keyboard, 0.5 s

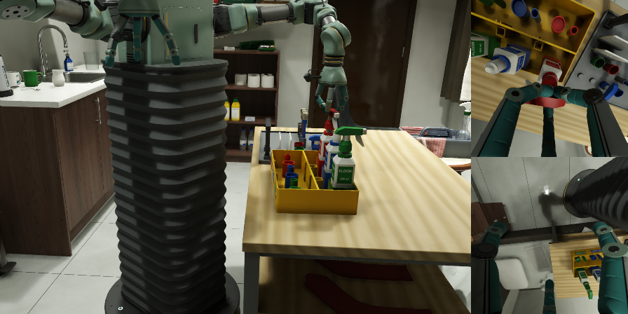R -211 87 963, 0 100 0, 66 0 75, 142, tips 0 -82 147, 71 41 147, -71 41 147. L 320 290 1374, 0 100 0, -74 0 67, 17, tips 0 15 142, 10 4 139, -20 -14 145. Base. Camera 525, 0 31 95, 100 -1 0

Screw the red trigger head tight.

L> d1 r21 q1 z31 thumb 0 15 3 index 17 -17 6 middle -9 -3 2
